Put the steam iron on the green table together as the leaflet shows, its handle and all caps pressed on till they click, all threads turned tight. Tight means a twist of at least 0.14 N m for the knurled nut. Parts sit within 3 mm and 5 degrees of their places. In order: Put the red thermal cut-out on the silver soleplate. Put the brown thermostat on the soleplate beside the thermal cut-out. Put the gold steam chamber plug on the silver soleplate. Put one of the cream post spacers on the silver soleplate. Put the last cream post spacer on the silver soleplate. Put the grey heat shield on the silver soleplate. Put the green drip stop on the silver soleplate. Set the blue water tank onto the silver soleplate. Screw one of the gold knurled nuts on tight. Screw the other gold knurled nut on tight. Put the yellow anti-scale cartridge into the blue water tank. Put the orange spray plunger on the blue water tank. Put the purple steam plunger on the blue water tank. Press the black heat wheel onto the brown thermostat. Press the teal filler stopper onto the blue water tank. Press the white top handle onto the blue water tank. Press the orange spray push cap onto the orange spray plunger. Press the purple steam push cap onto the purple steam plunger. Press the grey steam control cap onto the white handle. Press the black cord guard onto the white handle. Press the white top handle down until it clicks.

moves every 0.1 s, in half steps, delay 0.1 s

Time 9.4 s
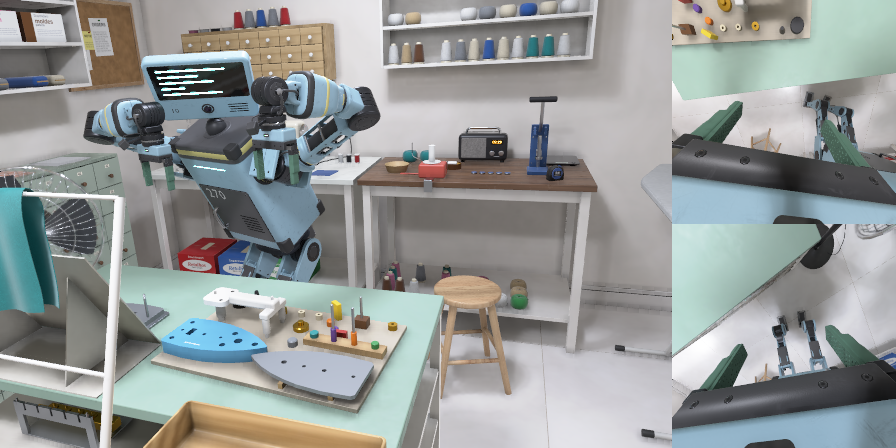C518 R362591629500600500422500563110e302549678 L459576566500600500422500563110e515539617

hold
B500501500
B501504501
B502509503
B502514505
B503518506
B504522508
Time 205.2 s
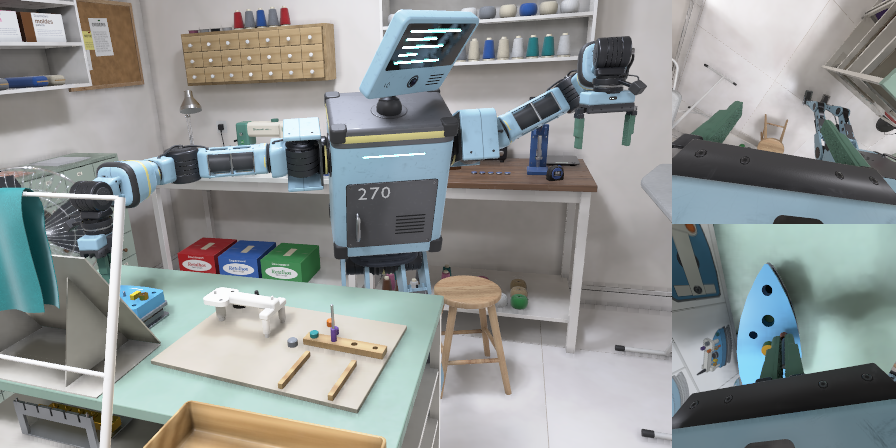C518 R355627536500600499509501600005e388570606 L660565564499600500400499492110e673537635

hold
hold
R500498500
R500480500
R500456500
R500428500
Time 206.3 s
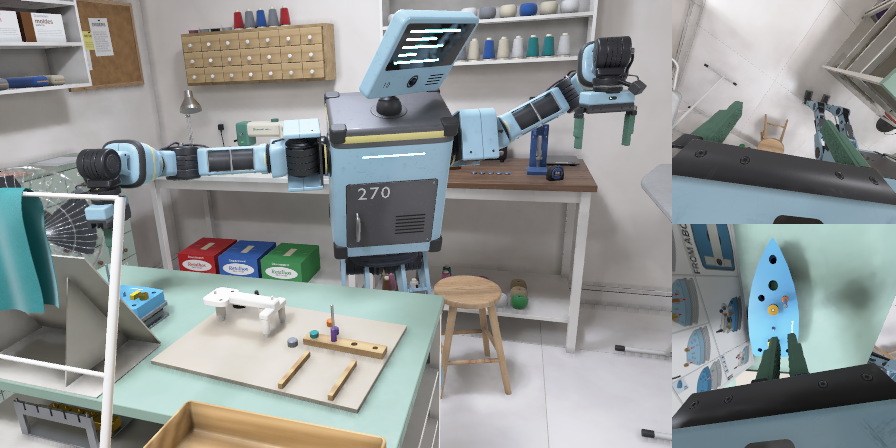C518 R368608531500600499509501600012e389569605 L660565564500600500400500492110e673537635

R622498454
R622500454502500499508
R624502453e512506446
R622502454e517498441
R622498454e522502439
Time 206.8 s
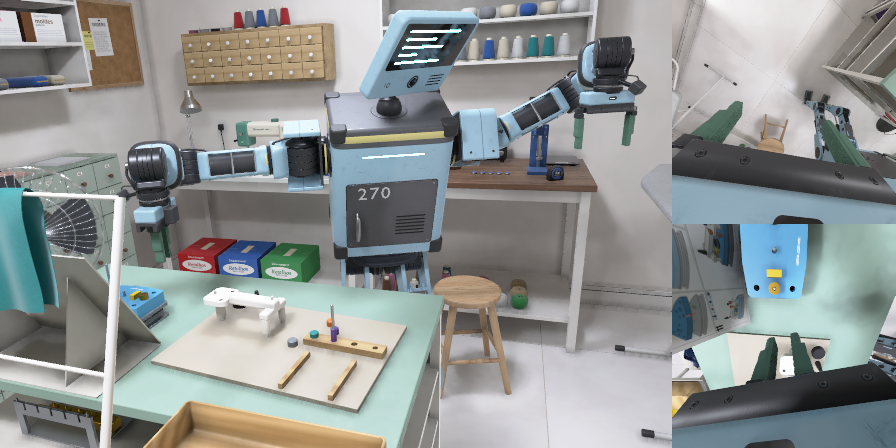C518 R401607518500600500509500600020e391570594 L660565564500600500400500492110e673537635

R623498455e528504432
R623502455
R622502454
R622500454
R623500455
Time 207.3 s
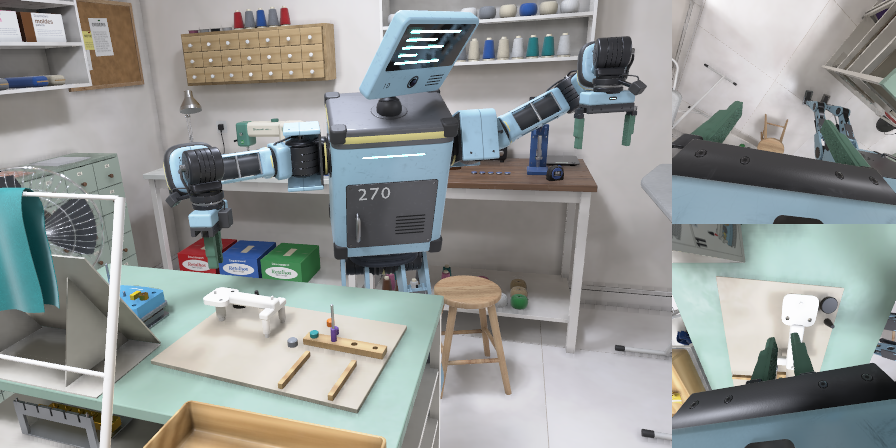C518 R434607506500600500509500600020e399571575 L660565564500600500400500492110e673537635

R623500455e563498422
R620500455e569494426
R622500454
R622504454
R620512455
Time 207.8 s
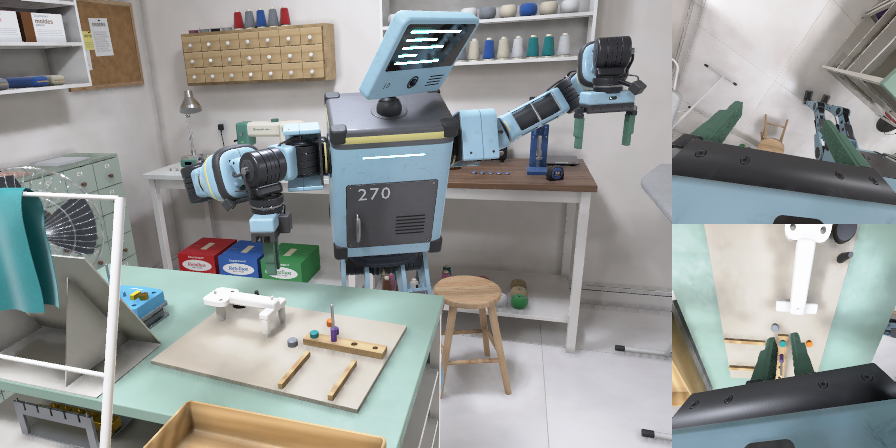C518 R470607492500600500509500600020e422571549 L660565564500600500400500492110e673537635

R617522458
R598540465
R574554474e561516474
R539552484
R513536494
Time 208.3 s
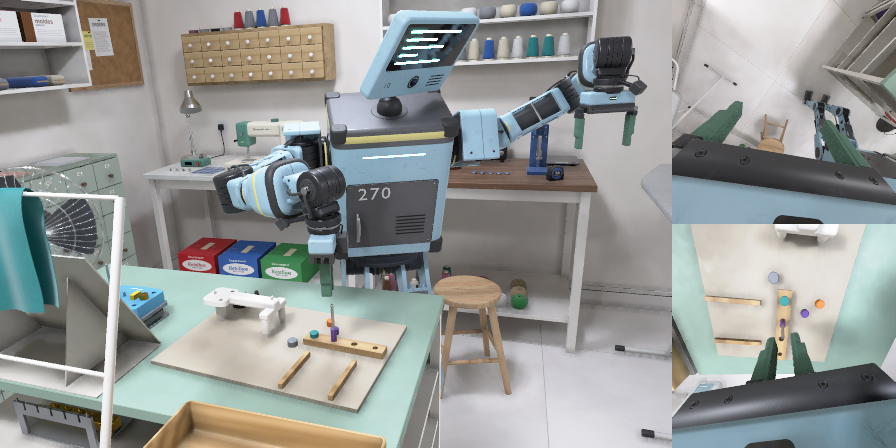C518 R493617484500600501509499600020e439574540 L660565564500600500400500492110e673537635

R500518500
hold
R500500500
hold
R500504500
R500520500
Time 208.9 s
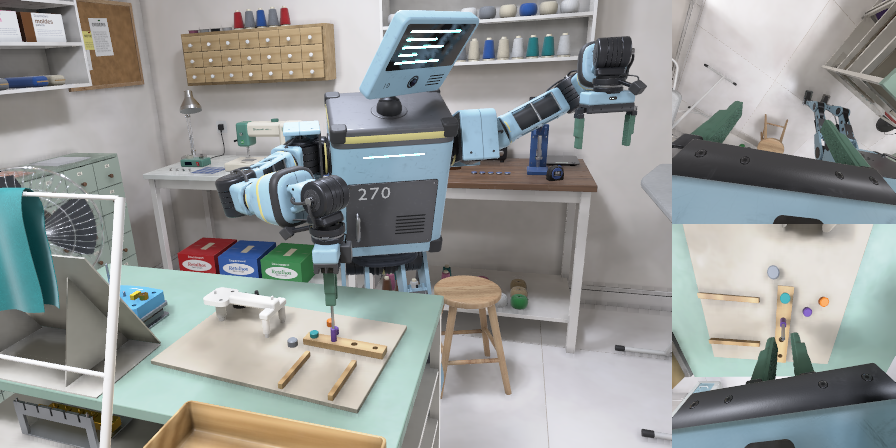C518 R493620483500600500509500600020e441576539 L660565564499600500400499492110e673537635

R500540500
R497552499
R497552499
R500542500
R500530500
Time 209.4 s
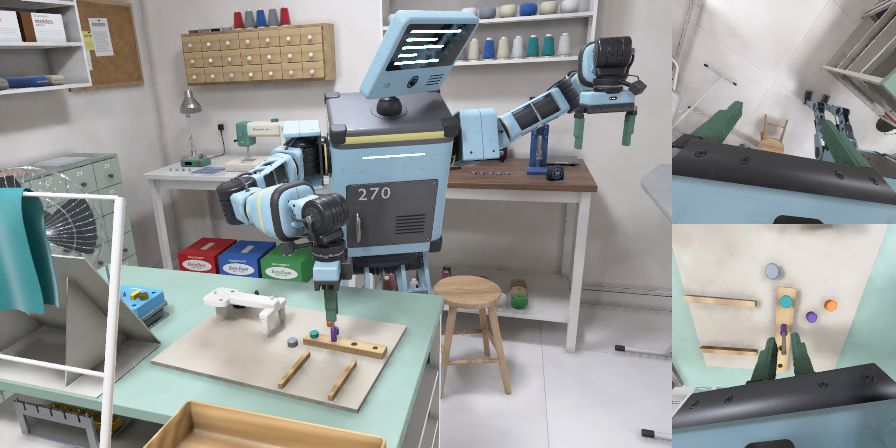C518 R493631483500600500509500600020e440582540 L660565564499600500400499492110e673537635

R500516500
hold
hold
R500500500498500501480
hold
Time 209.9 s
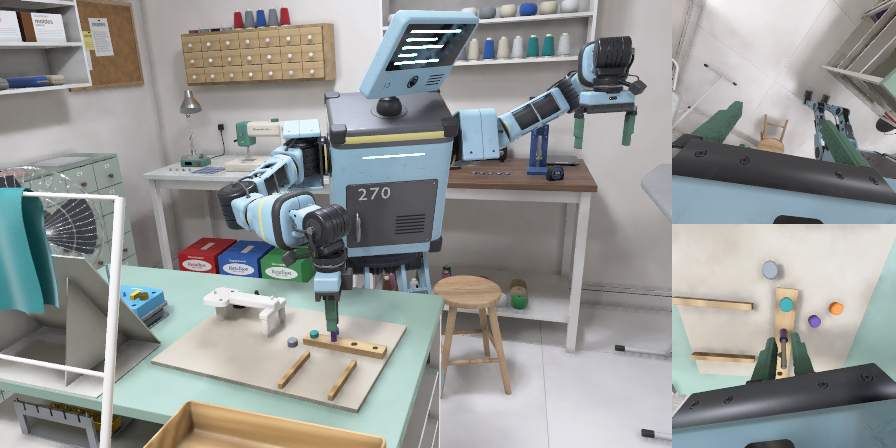C518 R493634483500600500509500600020e440583540 L660565564499600500400499492110e673537635

hold
hold
hold
hold
R500478500
R498454501e495474498
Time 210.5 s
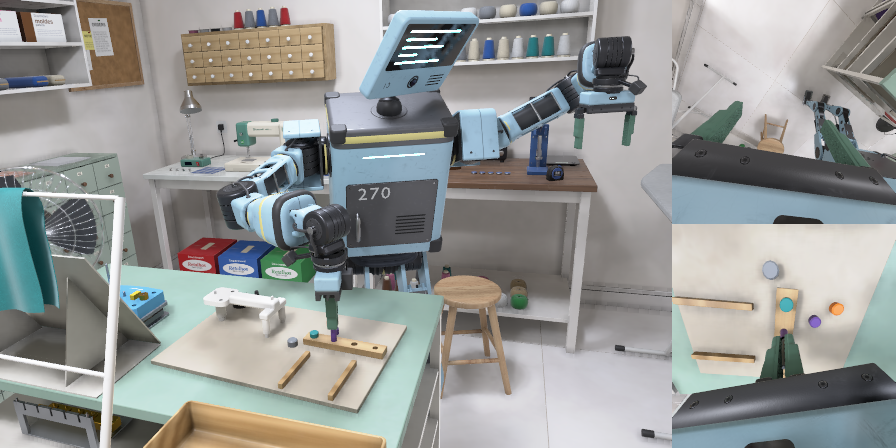C518 R493634483500600499509501600005e440583540 L660565564499600500400499492110e673537635

R483428506e483460501
R459416512
R429422518
R403446528
R387468531
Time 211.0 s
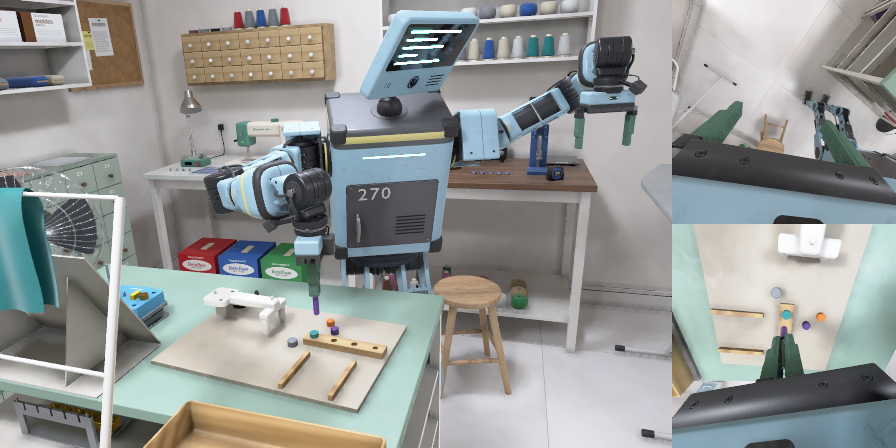C518 R482615486500600499509501600005e433575542 L660565564499600500400499492110e673537635

R383482533
R381492534e421492562
R381498534e425492566
R381500534e434496566
R379502535e438498571
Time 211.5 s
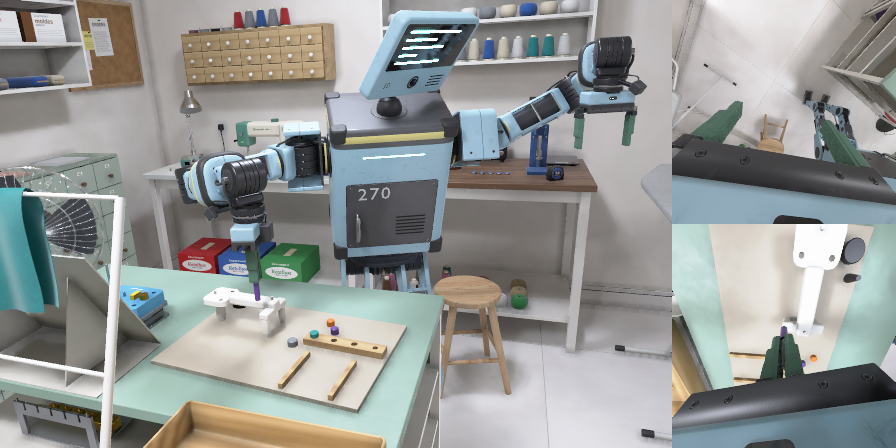C518 R447612497500600499509501600005e408573562 L660565564499600500400499492110e673538635

R381500534
R382502536
R383500533
R381498534
R381498534
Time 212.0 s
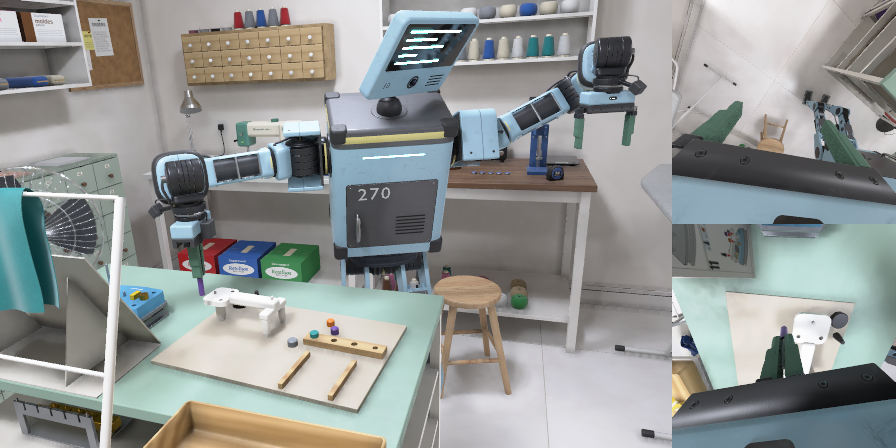C518 R415612506500600499509501600005e396572580 L660565564499600500400499492110e673538635

R381500534
R383500533
R381500534
R381500534
R381502534
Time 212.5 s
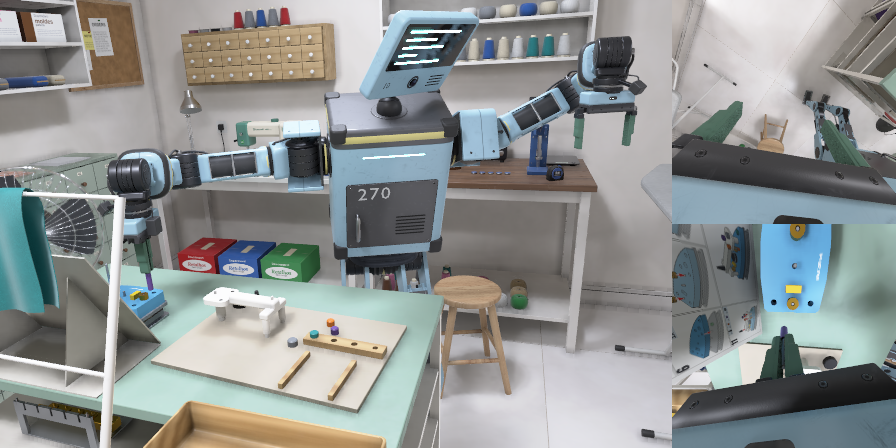C518 R386612515500600499509501600005e392571590 L660565564499600500400499492110e673538635

R381504534
R383508533
R396514529
R415520522
R449524513
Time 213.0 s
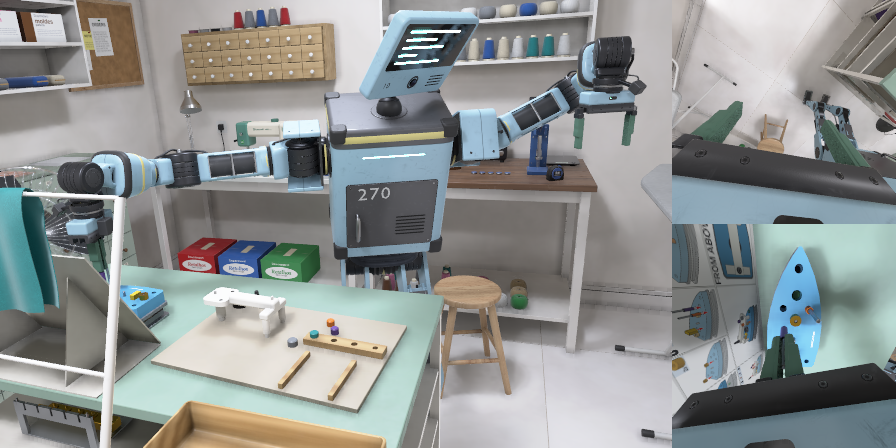C518 R354615524500600499509501600005e392571591 L660565564499600500400499492110e673538635

R478524504
R496514500
hold
R502500499
hold
hold
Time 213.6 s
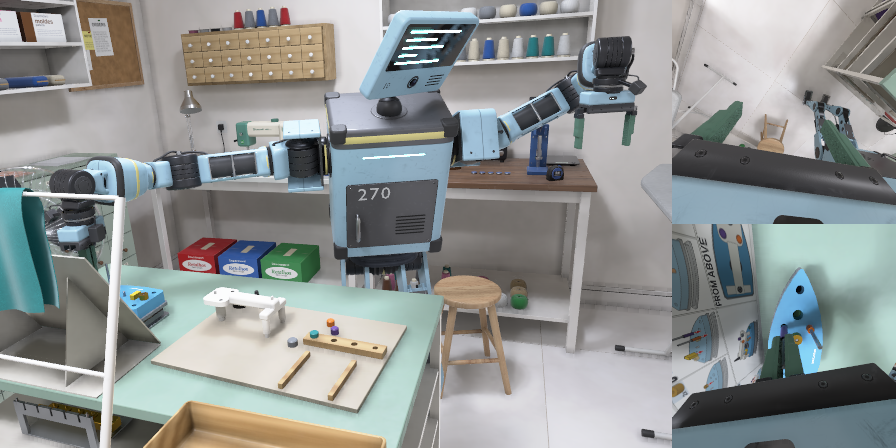C518 R351618525500600499509501600005e392572591 L660565564499600500400499492110e673537635

hold
R500502500
R500506500
R500510500
R500512500
R500512500
R500510500
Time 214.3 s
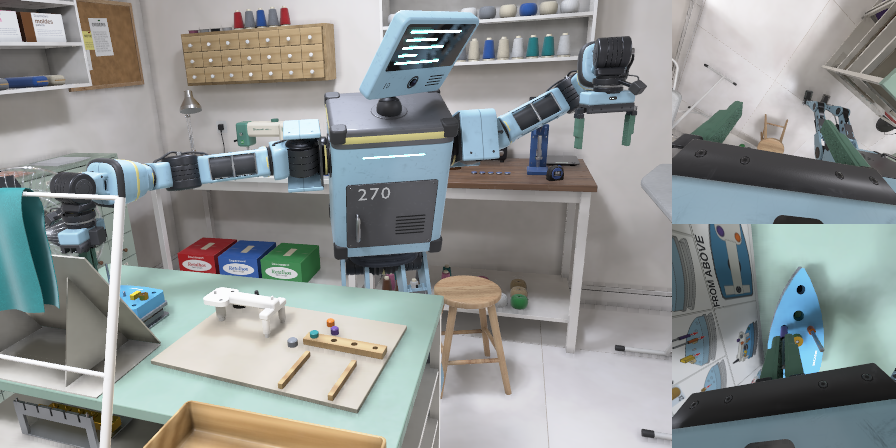C518 R351620525500600500509501600005e392573591 L660565564499600500400499492110e673537635

R500506500
hold
R500502500
hold
hold
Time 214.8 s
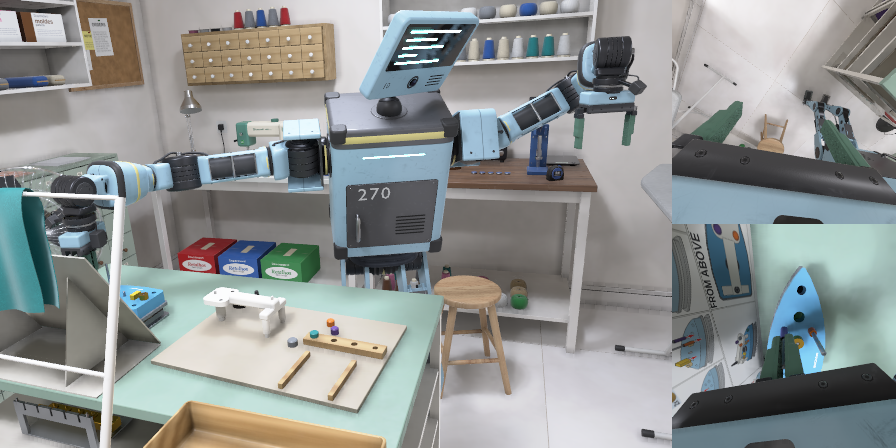C518 R351622525500600499509501600005e392573591 L660565564499600500400499492110e673537635

R500510500
R500524500
R500528500
R500522500
R500514500
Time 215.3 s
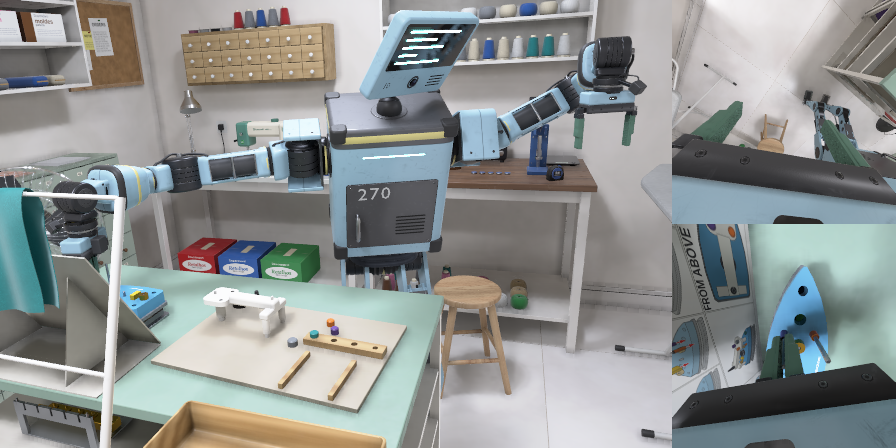C518 R351626525500600500509501600005e392574592 L660565564499600500400499492110e673537635

hold
hold
hold
R500500500500500500510
R500500500500500500507
hold
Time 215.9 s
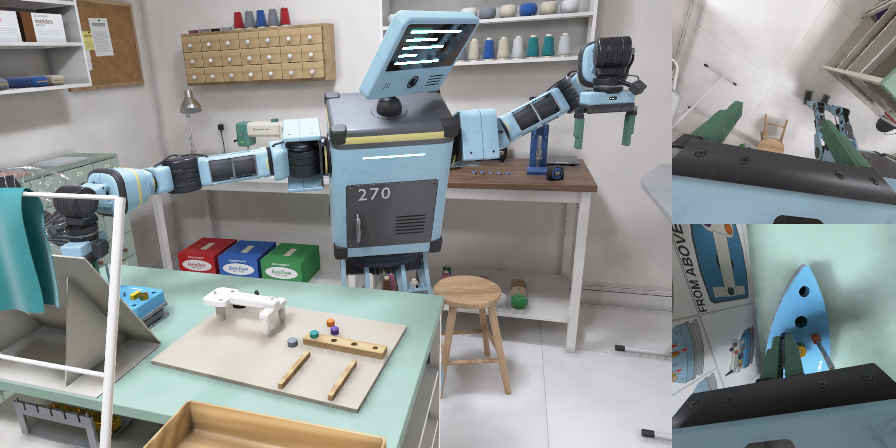C518 R351627525500600499509501600008e392574592 L660565564499600500400499492110e673537635

hold
R500492500
R500474500
R500452500
R500428500
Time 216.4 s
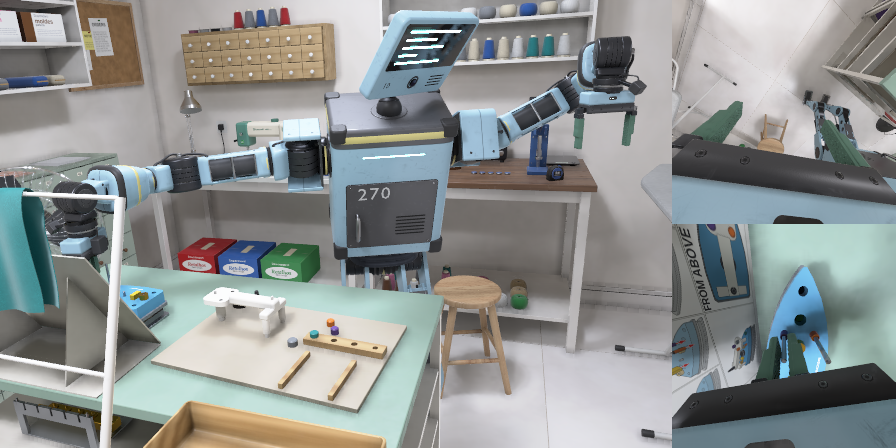C518 R351622525500600499509501600012e392573591 L660565564499600500400499492110e673537635

R519424502500496500500
R558440506500490500500
R592462512500486500500
R611480514502484499500
R619492517502482499537
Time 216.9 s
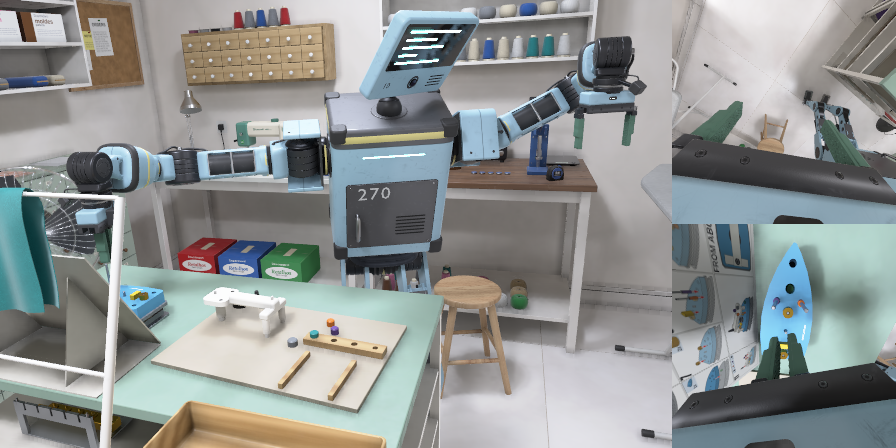C518 R365608527499600499501501600012e390570597 L660565564500600500400500492110e673537635

R622498515501482497500
R624500515501482497500
R624502515501482497500
R625504516501482497500
R623510517501482497500
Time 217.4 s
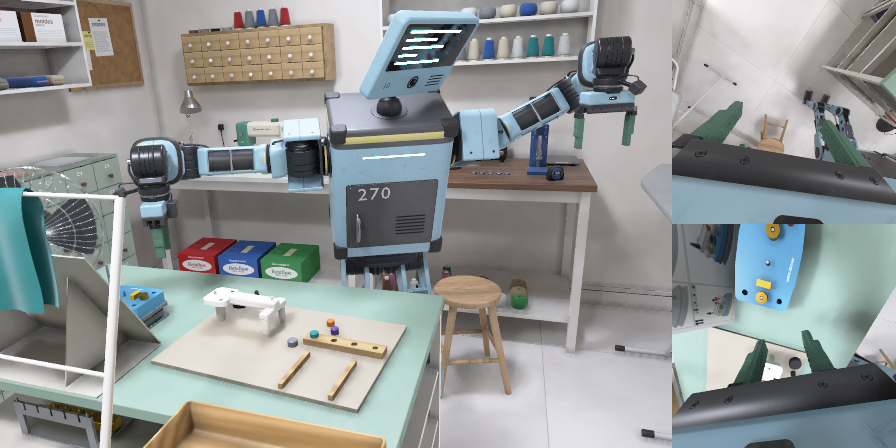C518 R401608531499600499483501599049e388569606 L660565564500600500400500492110e673537635

R622520515501482497500
R617538514501482497500
R605558512501482497500
R585582511501482497500
R562596509502482499500
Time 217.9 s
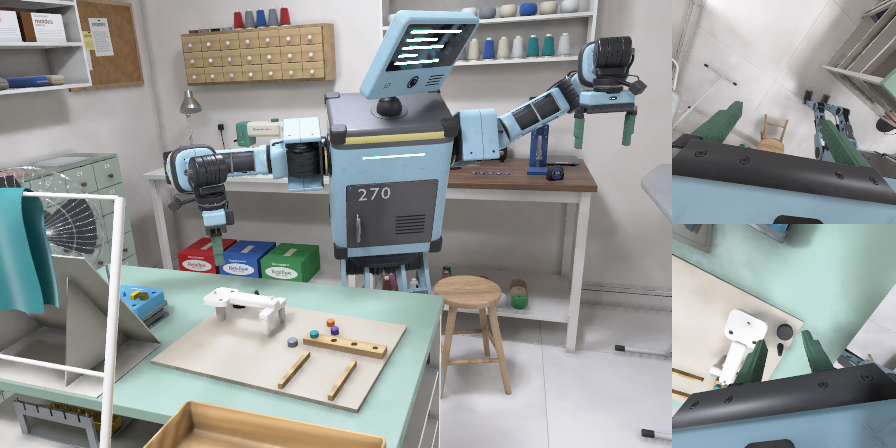C518 R429620534500600500467500594049e389571600 L660565564500600500400500492110e673537635

R537594504500484500500
R519582502499486498500
R507554501
R503530501
hold
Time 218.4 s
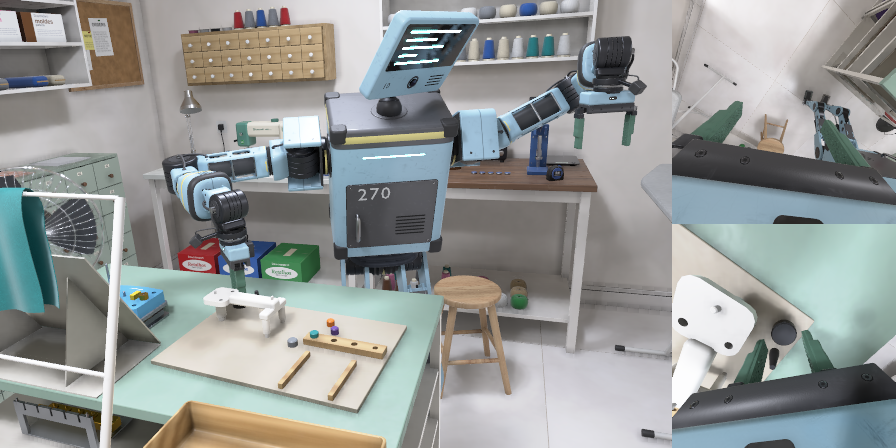C518 R435638535500600500458500591049e390575598 L660565564499600500400499492110e673537635

R500502500500498500500
hold
R498500501500500500500
R498504501
R497518499
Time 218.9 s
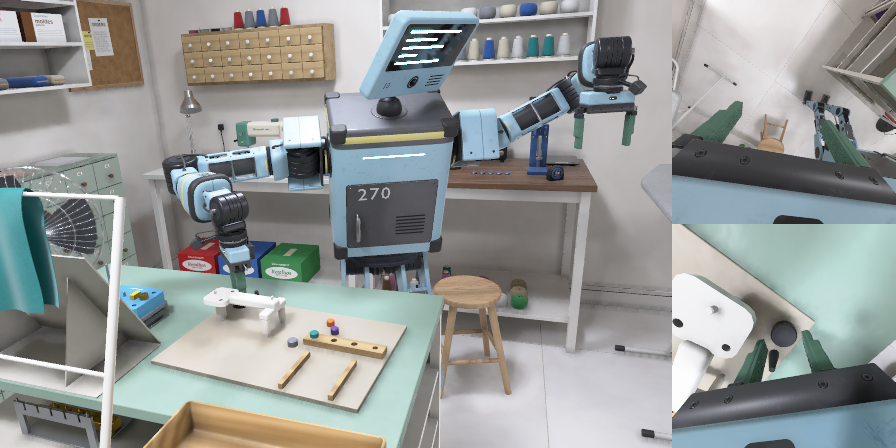C518 R435639535500600500458500591049e390575598 L660565564499600500400499492110e673537635

R499530498
R500532500499500498500
R500524500
R498512501
R500504500
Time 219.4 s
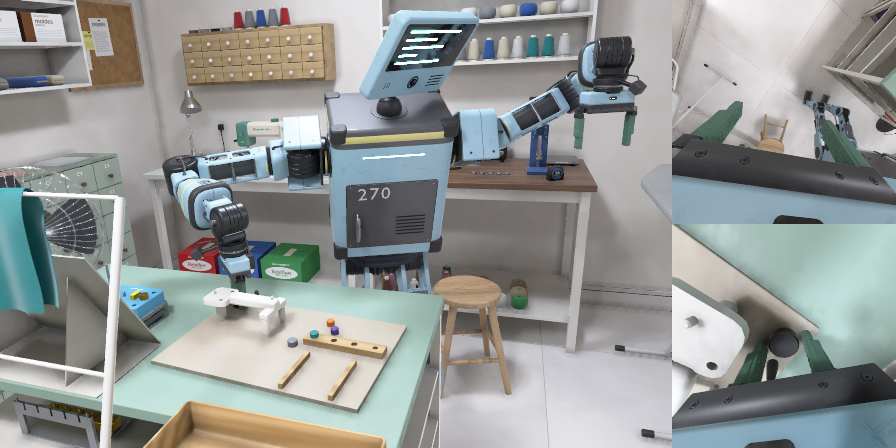C518 R434645535501600499458501591049e390576598 L660565564499600500400499492110e673537635

hold
R500500500500500500460
R500500500500500500460
R500500500500500500460
hold
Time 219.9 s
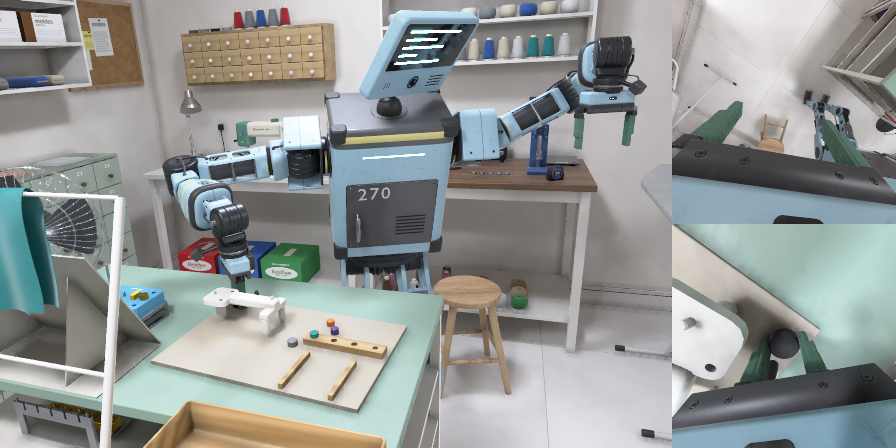C518 R434645535501600499458501591039e390576598 L660565564499600500400499492110e673537635

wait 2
R500470500
R496440500
R479414497500504500500
R460406495500510500500
R426420488500512500500
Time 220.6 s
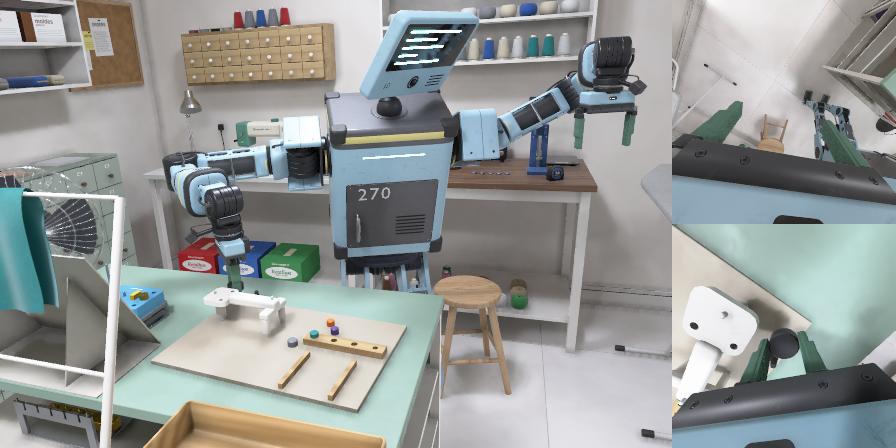C518 R431631534501600499460501591039e390574600 L660565564499600500400499492110e673537635

R400444485503512501500
R385466481503512501500
R381482481500512500500
R377494483498514501500
R376500481499514503500
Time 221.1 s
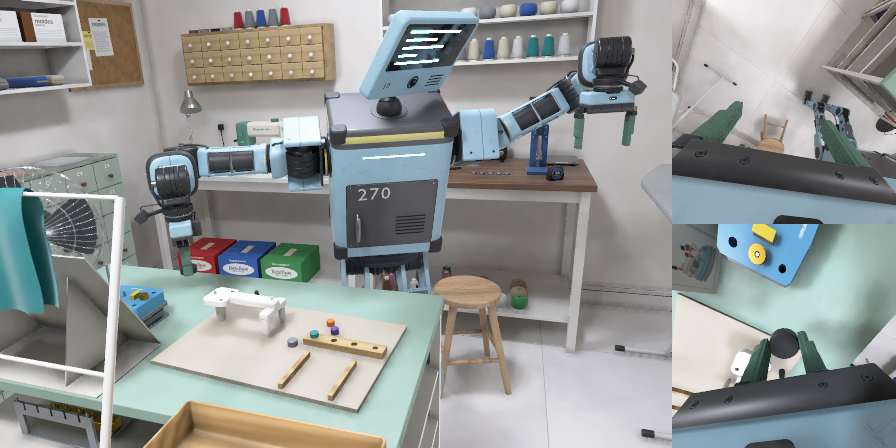C518 R400620530502600500472501596039e388569607 L660565564499600500400499492110e673538635

R376504481499512503500
R381510481501512502500
R395516483501510502500
R416524486499508503500
R449526491499506503500
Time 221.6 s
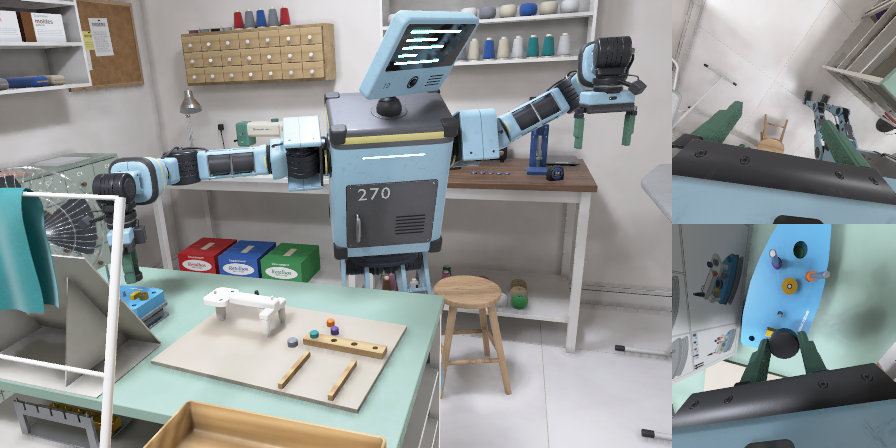C518 R371623526501600500482501598039e389572601 L660565564499600500400499492110e673538635

R479522497
R495514498
R500506500
hold
hold
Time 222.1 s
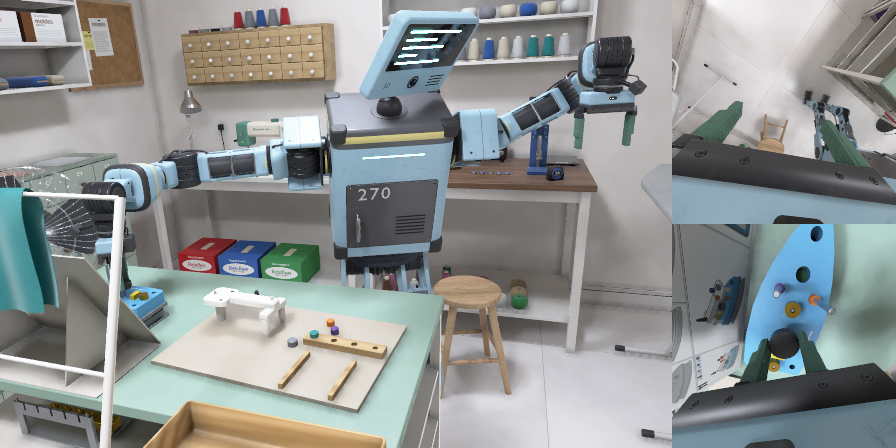C518 R368626526500600500483501599039e389572600 L660565564499600500400499492110e673537635

hold
R499504498
R499510498
R500512500
R500512500
R500510500
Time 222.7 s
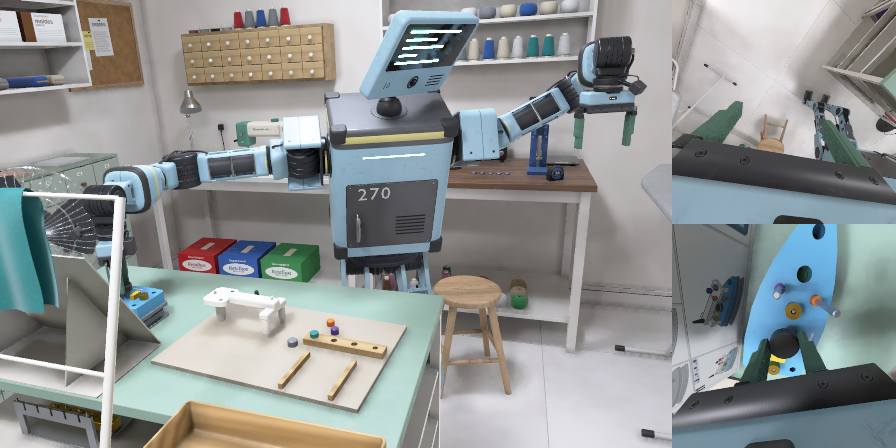C518 R368628525500600500483500599039e389573600 L660565564499600500400499492110e673537635

R500512500
R500512500
R500512500
R500510500
R500506500
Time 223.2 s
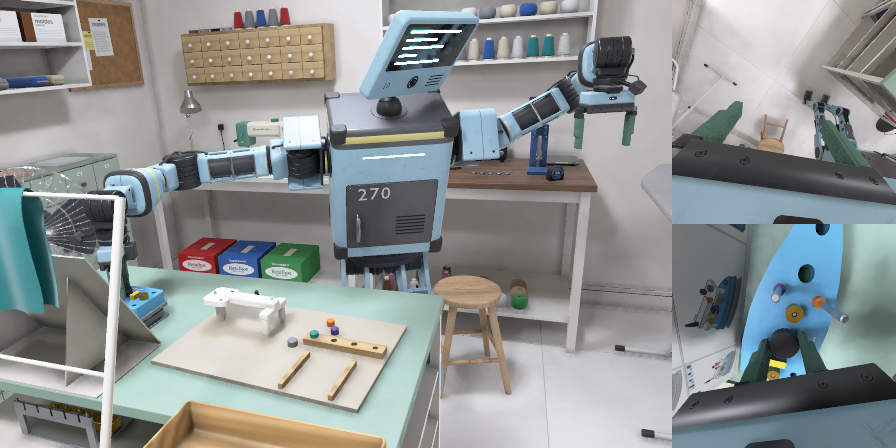C518 R368631525500600499483501599039e389573600 L660565564499600500400499492110e673537635

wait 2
R500510500
R500512500
R500516500
R500520500
R500522500
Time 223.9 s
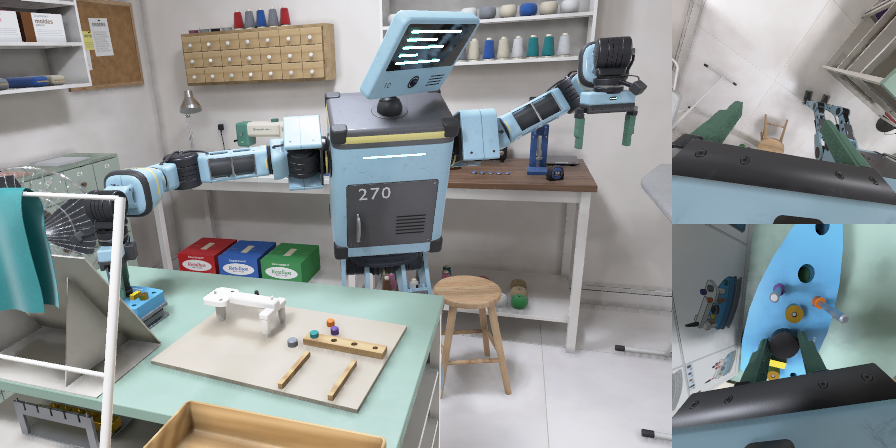C518 R368631525500600499483501599039e389573600 L660565565499600500400499492110e673537635

R500524500
R500524500
hold
R500516500
R500510500
R500506500
R500502500
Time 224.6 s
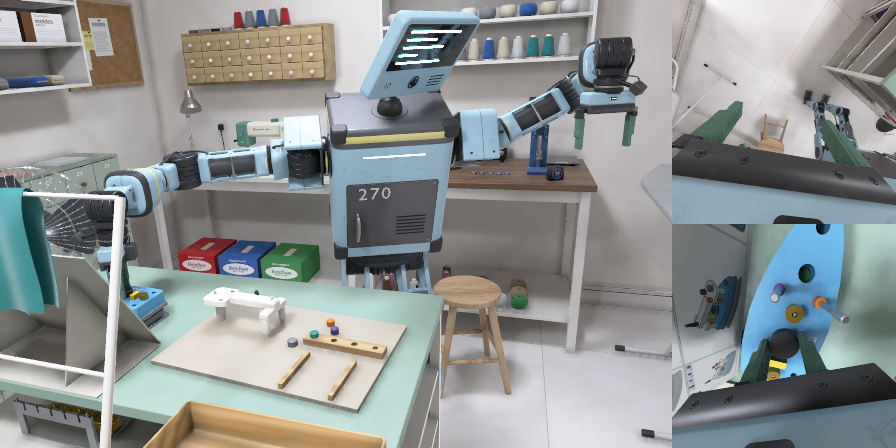C518 R368631525500600499483501599039e389573600 L660565564499600500400499492110e673538635

hold
hold
R500502500502500499510
R500502500502500499508
hold
hold
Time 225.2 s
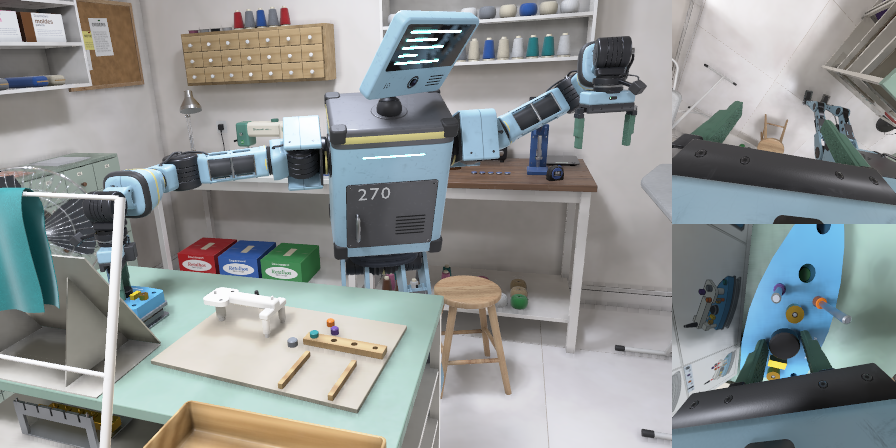C518 R368631525501600500483500599047e390574599 L660565564499600500400499492110e673537635

R500488500
R500468500498500501500
R521456492
R558458482
R590470471
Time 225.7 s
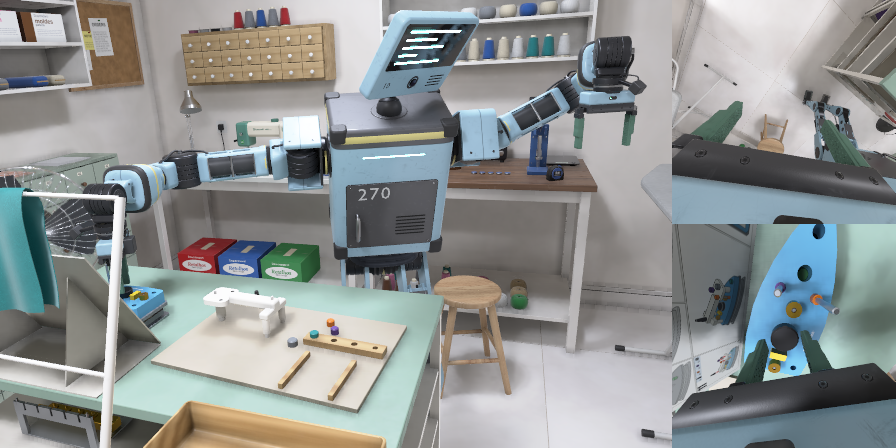C518 R369626525500600499483501599047e389573600 L660565564500600500400500492110e673537635

R608482467
R615492463e509510467
R617498463e513508456
R617500463500500500482
R617502463
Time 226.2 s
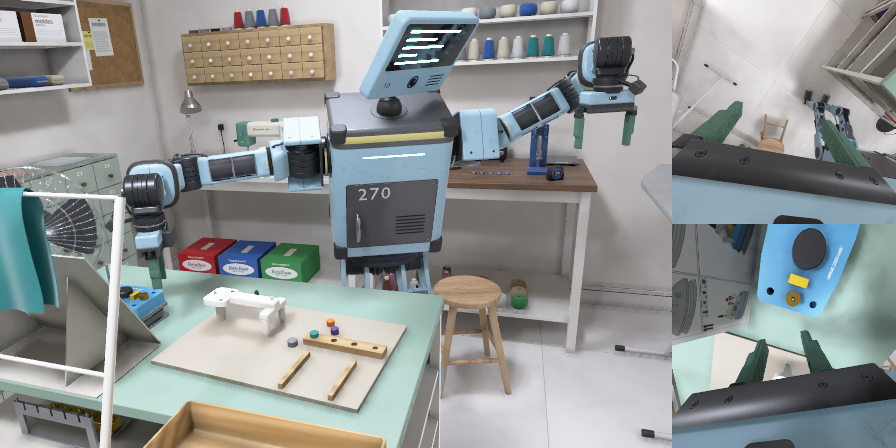C518 R397621515500600499483501599047e391574593 L660565564500600500400500492110e673537635

R617500463
R617500463
R617500463
R615500463
R615500463e552512427
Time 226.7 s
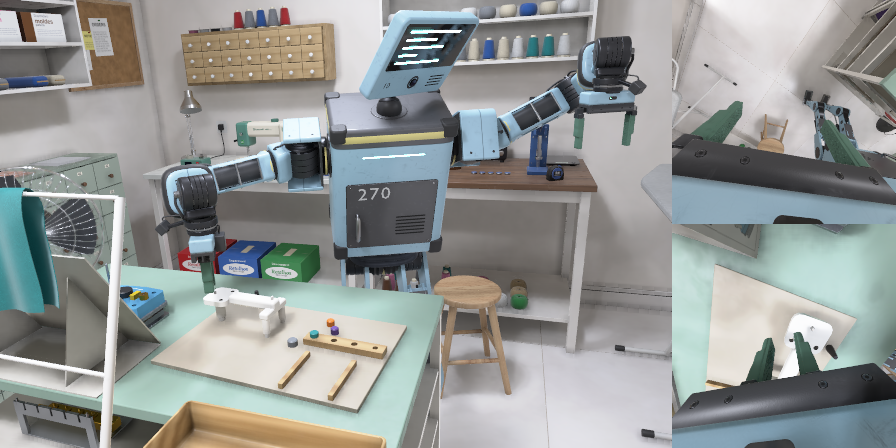C518 R432621504500600499483501599029e402581572 L660565564500600500400500492110e673537635

R615502463e558508426
R617504463e565510427
R617506463e573512430
R615514463500500500500e578512435
R612528465e579514443
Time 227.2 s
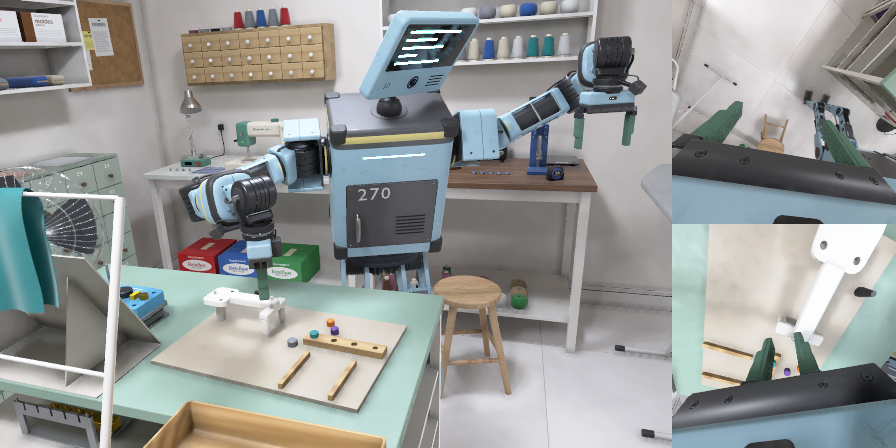C518 R460621495500600500483500599029e415583556 L660565564500600500400500492110e673537635

R595544471
R569556477
R539560488
R515542495
R504522498
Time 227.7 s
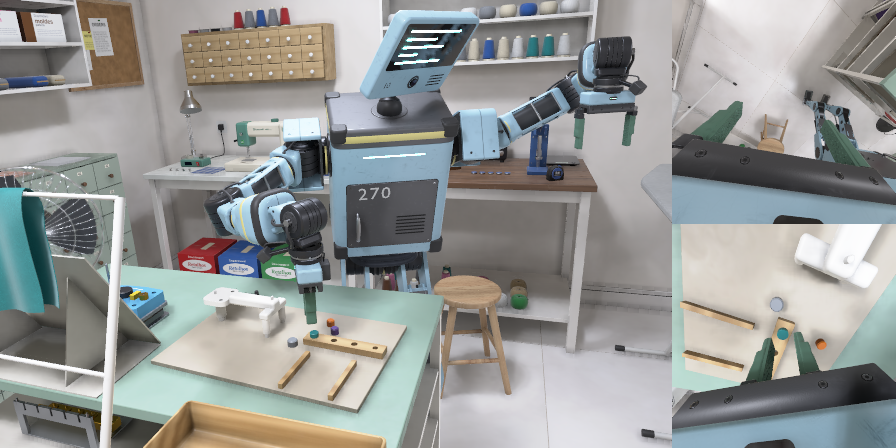C518 R482633488500600500483500599029e432589545 L660565564500600500400500492110e673537635

hold
hold
hold
R500514500
R500526500
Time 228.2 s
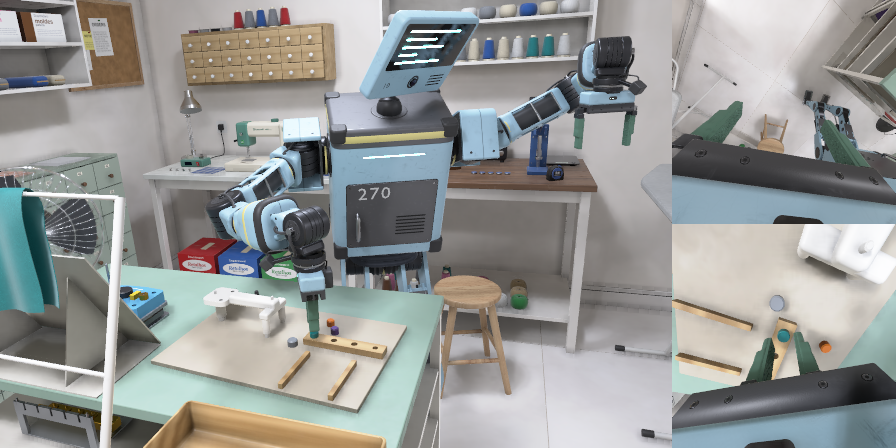C518 R482636487500600500483500599029e432590546 L660565564499600500400499492110e673537635

R500528500
R500520500
R500512500
hold
hold
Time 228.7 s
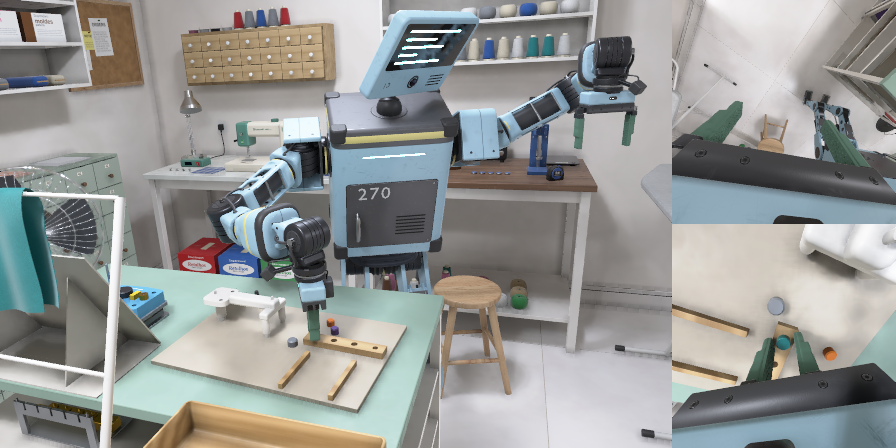C518 R483641487500600500483500599029e432593546 L660565564499600500400499492110e673537635

R500500500501500502472
hold
R500500500500500500500
hold
hold
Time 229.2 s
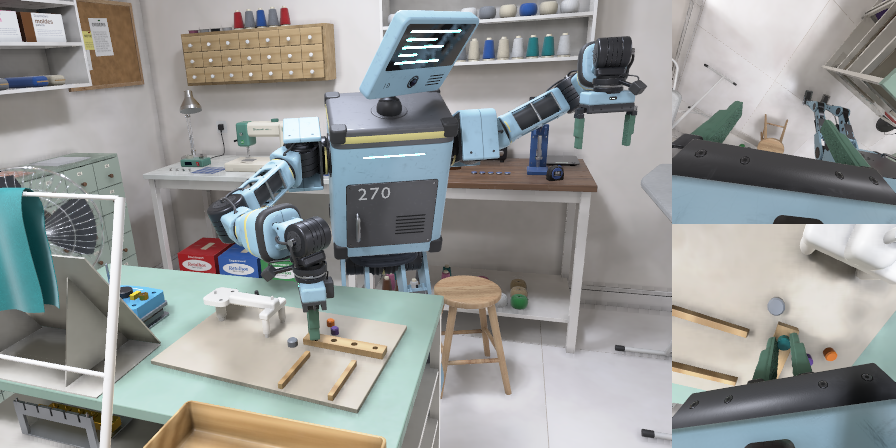C518 R483641487500600500483500599018e433593546 L660565564499600500400499492110e673537635

hold
R500486500
R500466500
R496432502
R486404504e487454495
R468390511e472438502
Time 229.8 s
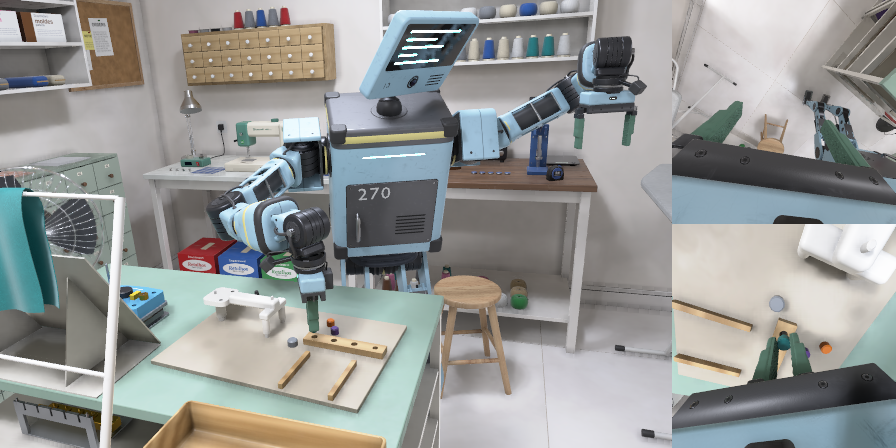C518 R482634488500600500483500599018e432590546 L660565564499600500400499492110e673537635

R444392517e454422515
R420412527e436428532
R398434532e425454551
R385462538
R377478540
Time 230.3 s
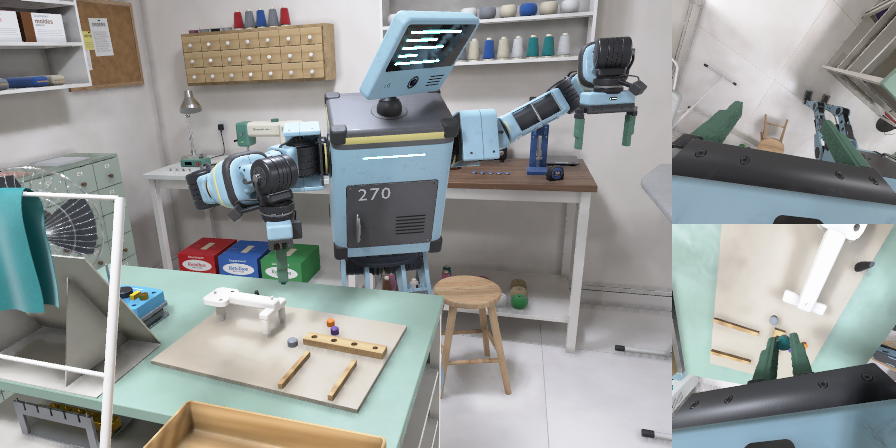C518 R462608494500600499483501599018e414573556 L660565564499600500400499492110e673538635

R376494541
R376498541
R376500541
R376500541
R376500541
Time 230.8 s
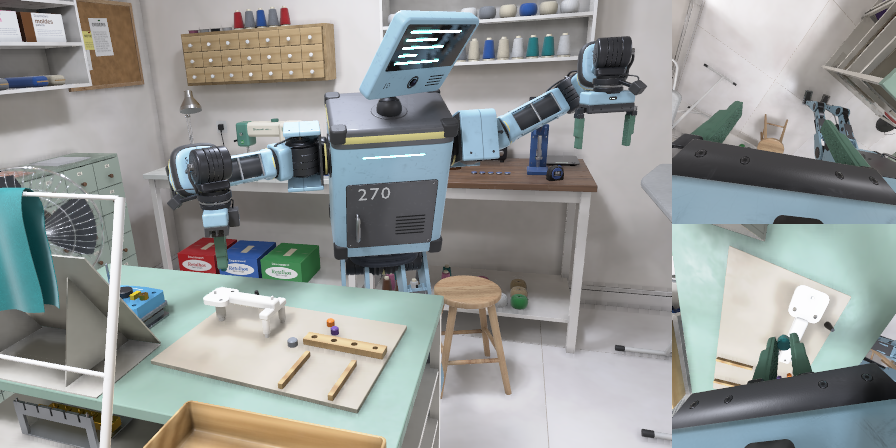C518 R429606506500600500483500599018e398573576 L660565564499600500400499492110e673538635

R376500541
R377500540
R376500541
R375500539
R375500539
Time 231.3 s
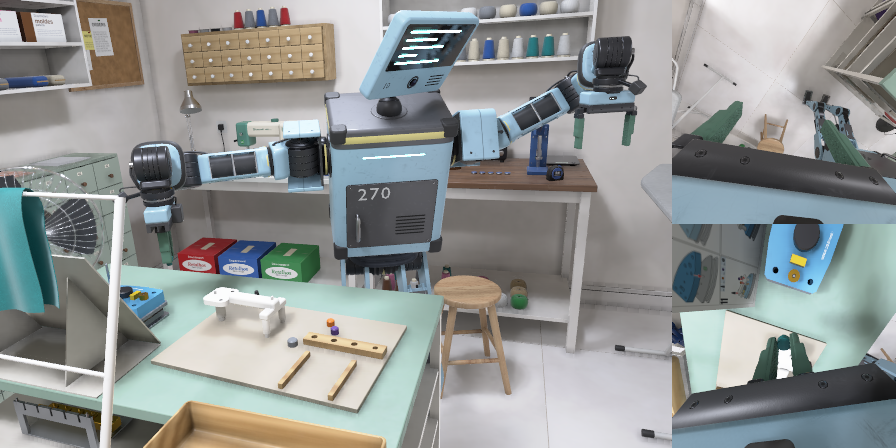C518 R399606516500600500483500599018e392571591 L660565564499600500400499492110e673538635

R376500541
R376500541
R376504541500500500500
R377512540
R381530538
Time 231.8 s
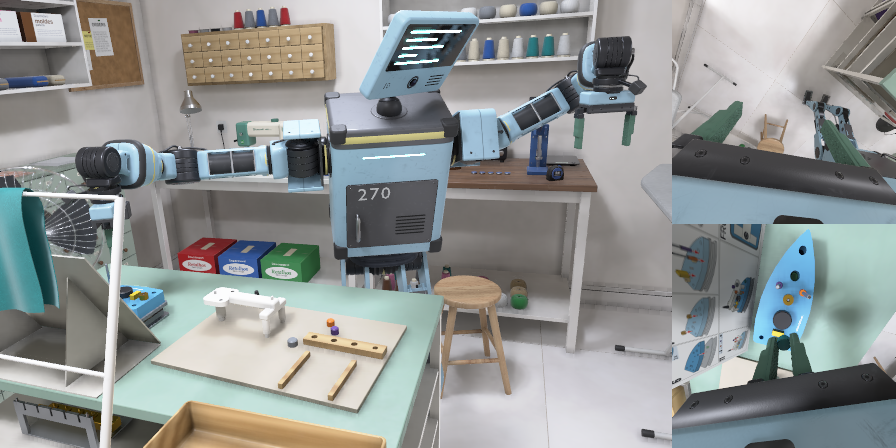C518 R362607529501600500483500599018e390570598 L660565564499600500400499492110e673538635

R390548534
R416570524
R445582515
R472566506
R492540502
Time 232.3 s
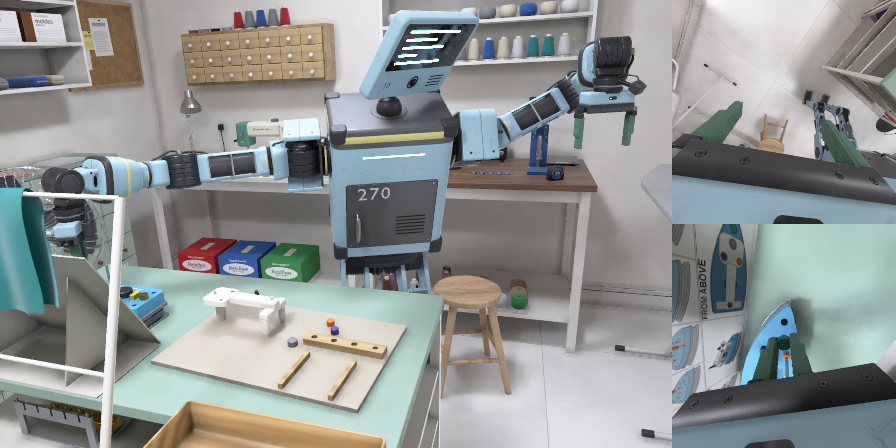C518 R339623536500600500483500599018e391573593 L660565564499600500400499492110e673538635

R501518497
hold
hold
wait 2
R500502500
R500506500
